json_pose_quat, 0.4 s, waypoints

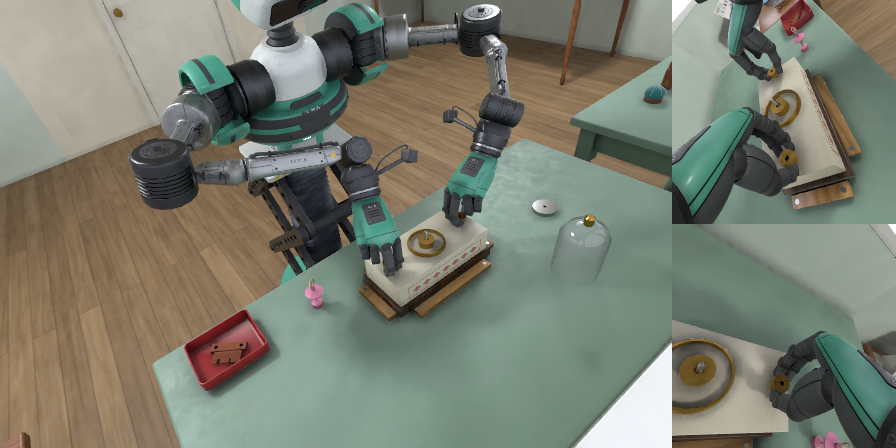R 516 -103 93, 0 0 -100, 93 -36 0, 16, tips 15 30 124, 23 61 125, 6 62 125, -10 43 56, -22 41 51. L 518 94 94, 1 0 -100, -17 99 0, 16, tips 17 -31 124, 24 -62 126, 6 -62 125, -10 -43 56, -22 -42 51. Base. Camera 966 -426 674, -68 35 -64, 56 81 -16
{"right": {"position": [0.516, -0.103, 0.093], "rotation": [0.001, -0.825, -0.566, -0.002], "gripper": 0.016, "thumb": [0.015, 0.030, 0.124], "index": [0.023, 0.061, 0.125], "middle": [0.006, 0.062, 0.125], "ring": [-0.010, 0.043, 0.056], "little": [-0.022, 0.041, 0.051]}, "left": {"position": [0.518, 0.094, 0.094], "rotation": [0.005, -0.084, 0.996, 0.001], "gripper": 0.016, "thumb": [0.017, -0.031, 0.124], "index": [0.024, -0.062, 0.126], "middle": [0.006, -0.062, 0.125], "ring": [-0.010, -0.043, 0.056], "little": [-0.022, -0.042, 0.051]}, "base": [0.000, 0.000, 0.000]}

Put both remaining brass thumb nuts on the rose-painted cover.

{"right": {"position": [0.517, -0.103, 0.091], "rotation": [-0.002, -0.979, -0.203, 0.003], "gripper": 0.001, "thumb": [0.017, 0.046, 0.119], "index": [0.022, 0.053, 0.122], "middle": [0.006, 0.054, 0.122], "ring": [-0.011, 0.042, 0.056], "little": [-0.021, 0.041, 0.052]}, "left": {"position": [0.517, 0.093, 0.093], "rotation": [0.002, 0.313, 0.950, -0.001], "gripper": 0.001, "thumb": [0.016, -0.047, 0.119], "index": [0.022, -0.052, 0.123], "middle": [0.005, -0.054, 0.122]}, "base": [0.000, 0.000, 0.001]}
